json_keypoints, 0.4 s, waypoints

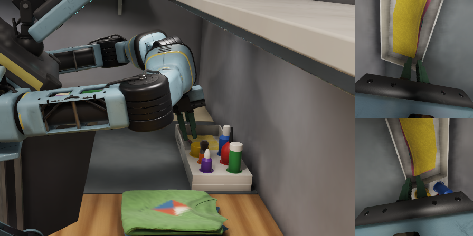R 576 -94 850, 25 -4 -97, 96 -13 25, 13. L 597 52 851, 26 -3 -97, -96 13 -26, 13. Base. Camera 241 -1248 1239, 24 93 -28, 97 -24 5
{"right": {"points": [545.9, -88.7, 965.9, 559.7, -91.9, 845.6, 591.4, -96.3, 853.9]}, "left": {"points": [565.8, 55.6, 966.9, 580.9, 53.8, 846.7, 612.6, 49.4, 855.3]}, "base": [0.0, 0.0, 0.000]}

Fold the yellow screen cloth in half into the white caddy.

{"right": {"points": [476.0, -91.1, 1016.4, 477.7, -92.9, 893.0, 533.2, -100.5, 907.4]}, "left": {"points": [499.2, 77.3, 1016.2, 502.4, 77.4, 892.8, 557.7, 69.7, 907.8]}, "base": [-0.2, 0.1, 0.000]}
